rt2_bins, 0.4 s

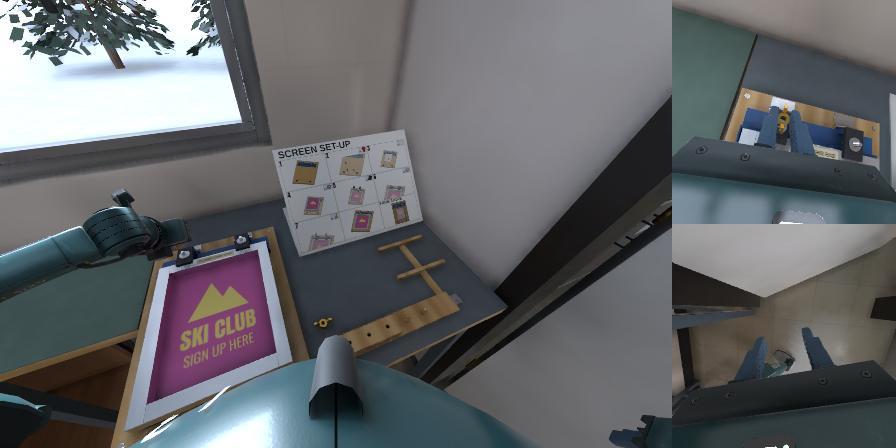R 120 -489 -9, 16 -19 -97, -77 -64 -1, 50. L 485 391 104, 60 27 -75, 41 -91 0, 17. Base. Head 0 43. Camera 112 0 507, 73 0 -68, 0 -100 0

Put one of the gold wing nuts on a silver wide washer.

0 128 128 128 128 128 128 140 126 126 124 128 128 132 255 128 128 128 128 128
